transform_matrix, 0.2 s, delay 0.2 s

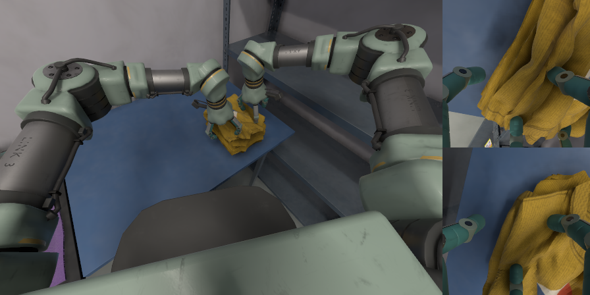R 573 -254 89, 11 -21 -97, -31 92 -24, 80, tips 0 -49 147, 41 24 147, -42 24 147. L 505 -113 83, 12 -19 -97, 99 -8 13, 80, tips 0 49 147, 41 -24 147, -41 -24 147. Base. Head -12 54. Camera 98 -16 551, 57 -12 -82, -20 -98 0
right matrix: -0.942 -0.315 0.114 0.573 -0.332 0.919 -0.212 -0.254 -0.038 -0.237 -0.971 0.089; gripper: 0.080; thumb: 0.000 -0.049 0.147; index: 0.041 0.024 0.147; middle: -0.042 0.024 0.147
left matrix: 0.108 0.987 0.117 0.505 0.978 -0.084 -0.193 -0.113 -0.181 0.135 -0.974 0.083; gripper: 0.080; thumb: 0.000 0.049 0.147; index: 0.041 -0.024 0.147; middle: -0.041 -0.024 0.147
base: 0.000 0.000 0.000
head: -0.202 0.950

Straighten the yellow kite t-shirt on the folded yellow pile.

right matrix: -0.942 -0.315 0.115 0.573 -0.333 0.919 -0.213 -0.254 -0.039 -0.239 -0.970 0.087; gripper: 0.083; index: 0.043 0.026 0.147; middle: -0.042 0.025 0.147
left matrix: 0.108 0.988 0.115 0.502 0.978 -0.084 -0.192 -0.105 -0.180 0.133 -0.975 0.082; thumb: 0.000 0.047 0.147; index: 0.042 -0.024 0.147
head: -0.204 0.950
